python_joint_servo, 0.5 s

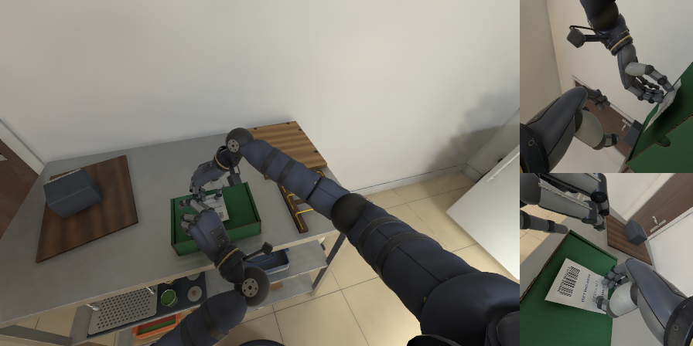R joints 55 8 -54 74 69 -73 -39, 554 72 89, 3 1 -100, 6 100 1, 24, tips 18 28 123, 21 67 124, 4 68 125, -12 70 121, -27 72 109. L joints 9 8 -61 109 -92 -98 47, 440 114 151, 56 74 -38, -55 -1 -83, 56, tips 14 -11 124, 23 -81 126, 6 -82 126, -10 -40 66, -22 -39 59. Torso joints 797. Base. Head -9 46. Camera 127 -14 610, 69 -11 -72, -16 -99 0
right.servo_j([0.964, 0.135, -0.942, 1.285, 1.199, -1.277, -0.677])
right.gripper.move(0.024)
right.move_thumb(0.018, 0.028, 0.123)
right.move_index(0.021, 0.067, 0.124)
right.move_middle(0.004, 0.068, 0.125)
right.move_ring(-0.012, 0.070, 0.121)
right.move_little(-0.027, 0.072, 0.109)
left.servo_j([0.163, 0.134, -1.073, 1.906, -1.608, -1.714, 0.822])
left.gripper.move(0.056)
left.move_thumb(0.014, -0.011, 0.124)
left.move_index(0.023, -0.081, 0.126)
left.move_middle(0.006, -0.082, 0.126)
left.move_ring(-0.010, -0.040, 0.066)
left.move_little(-0.022, -0.039, 0.059)
torso.move(0.797)
base.move(0.000, 0.000, 0.000)
head.move(-0.164, 0.799)

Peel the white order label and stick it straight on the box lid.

right.servo_j([0.958, 0.134, -0.945, 1.266, 1.199, -1.271, -0.694])
right.gripper.move(0.025)
right.move_thumb(0.015, 0.027, 0.124)
right.move_index(0.021, 0.067, 0.125)
right.move_middle(0.004, 0.069, 0.125)
right.move_little(-0.027, 0.071, 0.109)
left.servo_j([0.135, 0.484, -0.874, 2.243, -1.207, -1.519, 0.733])
left.gripper.move(0.060)
left.move_thumb(0.014, -0.009, 0.124)
left.move_index(0.023, -0.083, 0.126)
left.move_middle(0.006, -0.084, 0.126)
left.move_ring(-0.010, -0.040, 0.065)
left.move_little(-0.021, -0.039, 0.059)
torso.move(0.795)
head.move(-0.162, 0.799)
